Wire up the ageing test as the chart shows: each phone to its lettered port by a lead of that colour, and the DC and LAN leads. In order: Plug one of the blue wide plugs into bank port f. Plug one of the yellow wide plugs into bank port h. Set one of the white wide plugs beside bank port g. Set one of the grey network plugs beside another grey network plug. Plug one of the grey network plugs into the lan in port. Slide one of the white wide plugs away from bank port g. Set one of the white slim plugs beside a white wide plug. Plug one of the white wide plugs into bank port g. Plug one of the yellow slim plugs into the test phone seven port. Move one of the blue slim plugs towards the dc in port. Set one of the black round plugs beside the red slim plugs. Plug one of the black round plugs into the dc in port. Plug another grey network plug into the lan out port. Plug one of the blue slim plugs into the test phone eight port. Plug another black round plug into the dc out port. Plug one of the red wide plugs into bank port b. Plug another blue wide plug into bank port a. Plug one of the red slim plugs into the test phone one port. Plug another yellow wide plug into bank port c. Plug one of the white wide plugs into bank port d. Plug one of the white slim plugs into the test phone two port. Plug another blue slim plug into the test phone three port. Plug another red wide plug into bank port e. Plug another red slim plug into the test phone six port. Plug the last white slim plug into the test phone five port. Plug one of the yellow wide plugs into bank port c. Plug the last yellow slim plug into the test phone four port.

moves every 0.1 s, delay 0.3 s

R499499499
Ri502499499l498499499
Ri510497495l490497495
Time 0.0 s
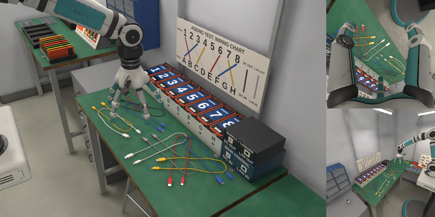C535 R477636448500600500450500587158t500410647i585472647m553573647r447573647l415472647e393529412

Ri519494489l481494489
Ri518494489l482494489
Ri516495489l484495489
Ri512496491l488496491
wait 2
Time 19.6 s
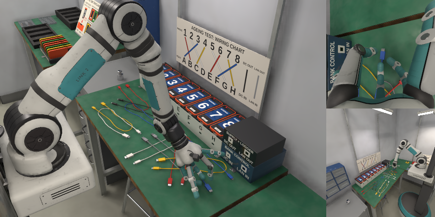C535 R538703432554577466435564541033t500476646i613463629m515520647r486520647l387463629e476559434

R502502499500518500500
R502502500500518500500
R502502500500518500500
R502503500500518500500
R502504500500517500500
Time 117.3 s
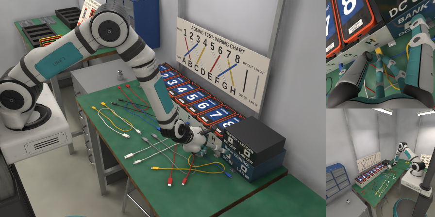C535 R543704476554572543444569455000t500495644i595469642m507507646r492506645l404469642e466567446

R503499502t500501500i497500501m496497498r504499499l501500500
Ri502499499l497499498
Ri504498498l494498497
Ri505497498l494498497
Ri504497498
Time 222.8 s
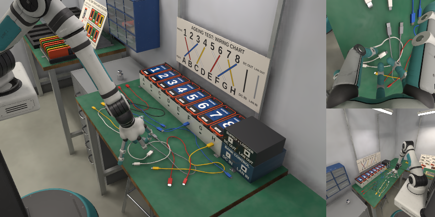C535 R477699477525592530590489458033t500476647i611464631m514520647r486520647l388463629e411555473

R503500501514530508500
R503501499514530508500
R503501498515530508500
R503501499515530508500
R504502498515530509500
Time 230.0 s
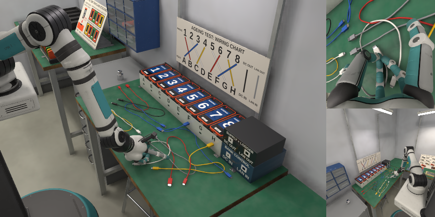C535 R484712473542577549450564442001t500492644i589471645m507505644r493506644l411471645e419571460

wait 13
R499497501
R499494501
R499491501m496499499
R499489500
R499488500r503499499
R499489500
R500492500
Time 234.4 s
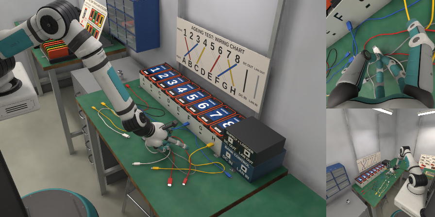C535 R507705483549577540441564451001t500493643i589471645m507506644r493506644l411471645e422571471

R520497510501504498500
R512498507
R505498503500501499500
hold
R499499500
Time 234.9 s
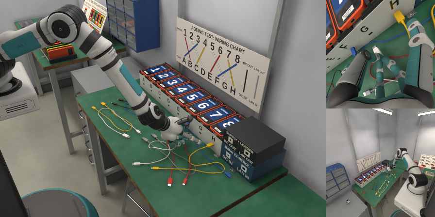C535 R523704489555575536437566460001t500493643i589471645m507506644r493506644l411471645e426576477

hold
hold
hold
hold
hold
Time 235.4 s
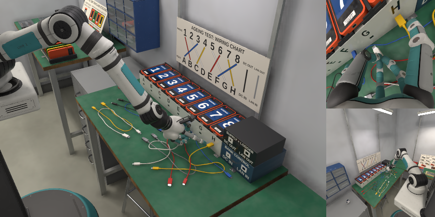C535 R525703490557574535437567461001t500493643i589471645m507506644r493506644l411471645e427577478

hold
hold
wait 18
R501499501
R504499502499501501500
R508499503
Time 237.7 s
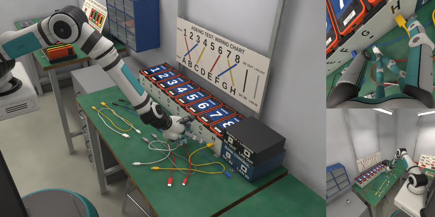C535 R525703490557574535437567461001t500493643i589471645m507506644r493506645l411471645e427577478

R511499504499501502500
R509499504
R506498503499501501500
R502499501
hold
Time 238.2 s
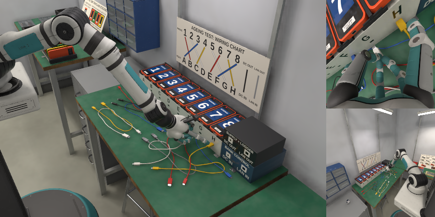C535 R529704492555576534435565461001t500493643i589471645m507506644r493506645l411471645e428579479

R499499500
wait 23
R500498502
R502498502
R503499502
R502500502
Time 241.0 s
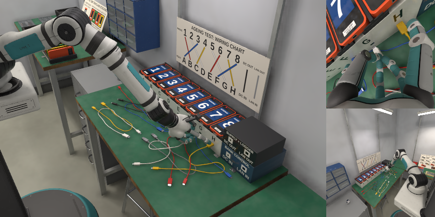C535 R531704492555577533434564461001t500493643i589471645m507506644r493506645l411471645e428580480

R501500503
R501500502
R501501502
R500501501
R500501502
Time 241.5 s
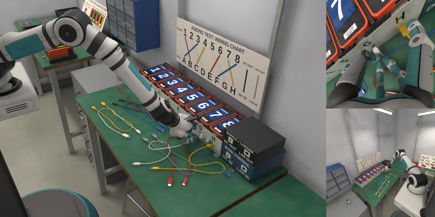C535 R532704493555577533434564461001t500493643i589471645m507506644r493506645l411471645e429581481

R500501502
R500501501
R501499501
Rr504499498
hold
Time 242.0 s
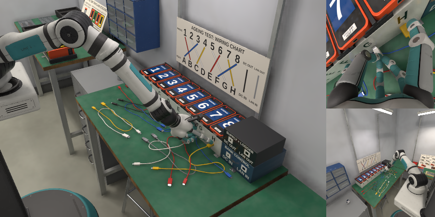C535 R533705494555577533434564461001t500493643i589471645m507506644r492506645l411471645e430582481

Rr504498498
hold
hold
hold
hold
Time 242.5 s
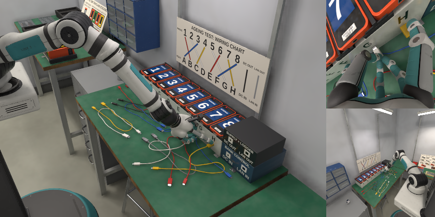C535 R533706494555577533434564461002t500494643i589471645m507507645r492507645l411471645e430582481

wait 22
R499497501503500495500
R497495501506499490500
R497494501508499488500
R498495502507499488500
R499496502504499492500
R500497502502499496500
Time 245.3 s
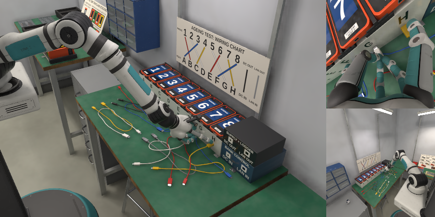C535 R533705495560572536439570463002t500494643i589471645m507507645r493508645l411471645e429582480

hold
R502498503501500499500
R502499503503500496500
R502499503504500493500t500498501i502500499m497498498r502498499l498500499
R503499504506500490500i505499498l495499498
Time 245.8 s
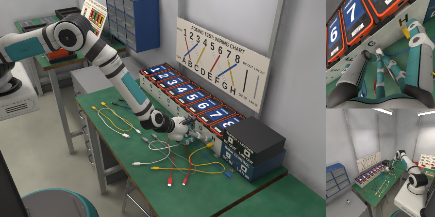C535 R532704495567562541447579467003t500494643i589471645m508509646r493508645l411471645e430583478

R505499505508500487500i506498497l494498497
R506499505508499486500i506498497l495498497
R507498504508499487500l496499498
R506498505508500488500l497499498
R506498507507500489500i502499499m497492497
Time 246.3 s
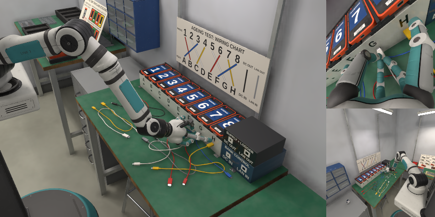C535 R533704495574550545458587474009t500493643i593470643m509513647r492512647l407470643e431588476

R506498509504499492500
hold
Rm498492498
R507496509
hold
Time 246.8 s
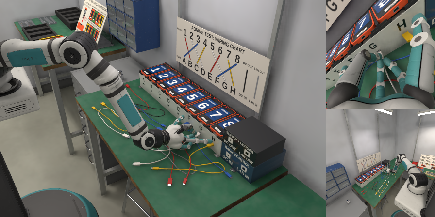C535 R533705494581531549473595484005t500492644i598468641m506514646r494507645l403468641e433597474

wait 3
R505495509501499499500
R504494508501499500500i499500500
R501494506500498501500i499501501l501500501
R499494504499498502500i499501501
R499494503499499502500
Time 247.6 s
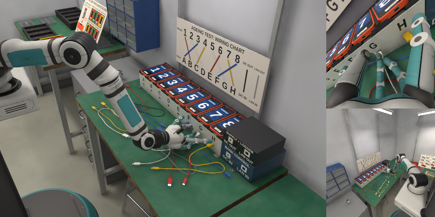C535 R533704495581532549473595483006t500492644i598468640m507514646r494506645l402468640e433596474

R499495502499499502500
R499496502499499502500t500499501i504498497m498494498r500502500l496499497
R499497502499500502500t500495502i511496492m500498499r499505502l489497492
R499497502498500502500t500492502i515495489m503502500r497507502l488496491
R499497501498500503500t500495502i512496490m502501500l490496492
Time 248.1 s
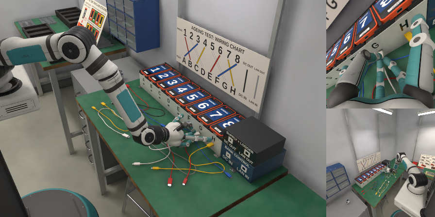C535 R532703495579537549469593481004t500492644i597469641m507512647r494506644l403468641e432592474

R497496500498500505500t500494501m504503500r496507502l493497494
R496495499497499506500t500498501m502502500r498503501
R494489497494499510500t500495500m503504500r497504500
R492486496491500514500t500498500m501501500r499501500
R492486496491500513500t500496500m502503500r498504500
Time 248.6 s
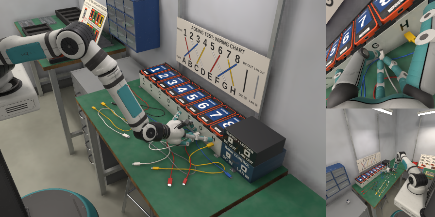C535 R532702495577543547463590478015t500485646i612464630m509513646r491512646l390464631e431588475

R494490497494500510500t500497500r498503500
R496494498497500505500
hold
R499499500
hold
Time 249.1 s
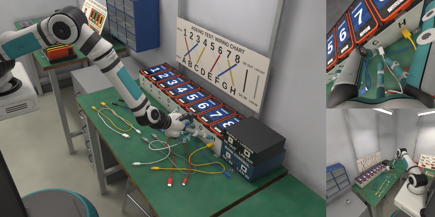C535 R529697493566563541447578467025t500479647i613463629m512516646r488517646l388463629e426576477

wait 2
R502504505502500496500
R506510510505500493500
R507514510505500492500
R507512508504500493500t500501500r501499500
R503510505t500503499i499500501m499498499r501498499l500501500
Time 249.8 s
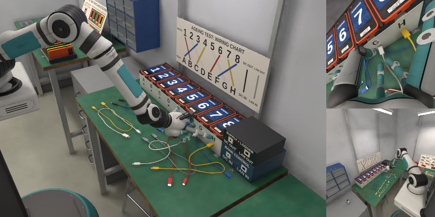C535 R529697494567562541447578467028t500478646i613463629m513517646r487518646l388463629e427577477

R501508502501500498500t500501500i500500501m499499500r500499500l499500500
R499505501m500501500
R499502500t500503499i498501502m499498499r502498499l501500501
R499500500t500501500i499500500m500500501r501500500l500500501
Rt500504501m498497501r502497501
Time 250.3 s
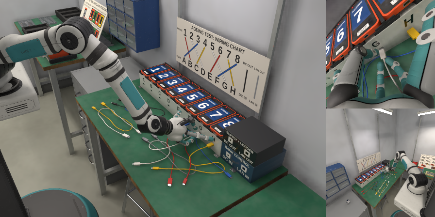C535 R532704497572553545455585472025t500480646i613463629m512516646r488517646l388464629e431586478

R498500499t500503501i503499497r502497501
R498501499t500504500m497496500r502496500
R498501500t500504500m500500499r503495500l499500499
R499501500t500503498i503499497m498497498r502497498l499500499
R499499499501500499500t500506497i500501500m496495497r504496497l502501501
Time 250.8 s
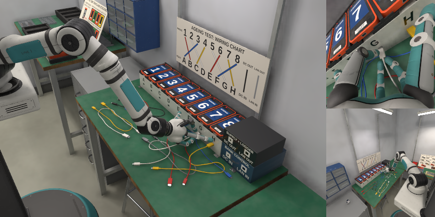C535 R532705497572553545455585472020t500483647i609464633m511515647r489515647l388464630e431587478

R500497497501501497500i496502503l505502504
R500496496502501496500t500505498i495502505m496495498r502497498l506502505
R501496497502500496500i495501504m497496498r502497498l505501504
R502496498503500496500i497501502l503501502
R503496500503500495500i497501502r502498499
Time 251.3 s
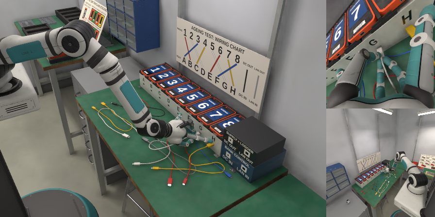C535 R532706497573552545456586473008t500489644i608465633m508511645r493510645l391465633e431588477

R504498502504500494500l501500501
R506498504504500493500i496501502l503501502
R507498504504500493500t500500499m499499499r501500500
R508497504503500493500m499499500l500500499
R507498504502500496500i498500501
